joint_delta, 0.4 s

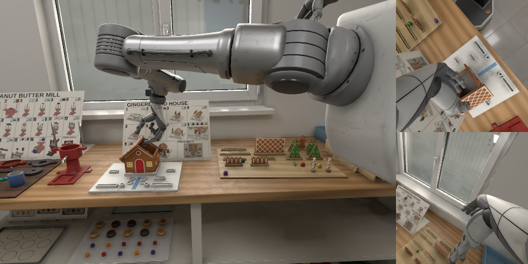R joints 97 57 -41 109 -103 93 -106, 539 -53 1395, 17 28 -94, 98 4 19, 104, tips 9 -10 133, 25 112 135, 7 113 135, -11 113 131. L joints 69 79 -81 97 82 -76 -64, 615 557 1013, 14 74 -66, 10 66 75, 32, tips 14 -26 134, 26 -76 137, 7 -72 134, -11 -44 71. Torso joints 788. Base. Camera -309 477 1281, 95 -15 -27, -16 -99 -2

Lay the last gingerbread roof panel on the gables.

L500500500499500500500541t494536499i492465498m500525451r500500500 B500500500
